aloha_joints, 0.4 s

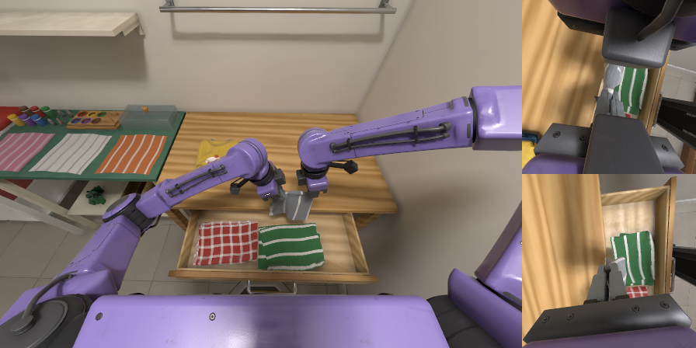R joints 138 28 40 122 -45 -76 -4, 408 -164 963, 1 -20 -98, -100 -7 0, 10. L joints 55 22 118 115 -79 -105 26, 400 -62 958, 3 -45 -89, -100 -6 0, 6. Torso joints 755. Base. Head 0 54. Camera 123 0 1460, 58 0 -81, 0 -100 0
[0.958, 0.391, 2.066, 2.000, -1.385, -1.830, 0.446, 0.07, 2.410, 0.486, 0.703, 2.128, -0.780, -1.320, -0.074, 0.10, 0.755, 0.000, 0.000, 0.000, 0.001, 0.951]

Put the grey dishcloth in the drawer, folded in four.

[0.957, 0.389, 2.065, 1.989, -1.355, -1.832, 0.393, 0.03, 2.426, 0.483, 0.688, 2.154, -0.774, -1.302, -0.023, 0.06, 0.755, 0.000, 0.000, 0.000, 0.003, 0.950]
